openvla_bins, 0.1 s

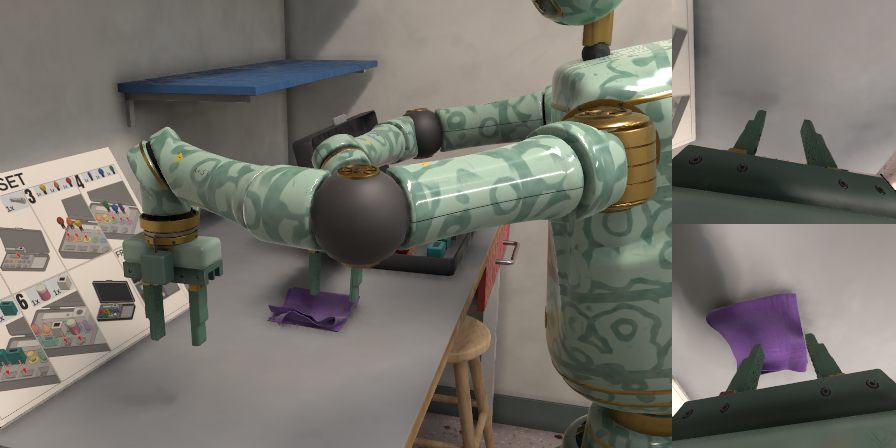R -2 107 1179, -5 95 30, 95 14 -29, 56. L -197 134 907, 1 97 26, 95 7 -31, 47. Base. Camera 469, -1 -96 -27

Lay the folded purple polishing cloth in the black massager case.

129 135 130 128 129 128 138 128 128 128 128 128 128 110 128 128 128
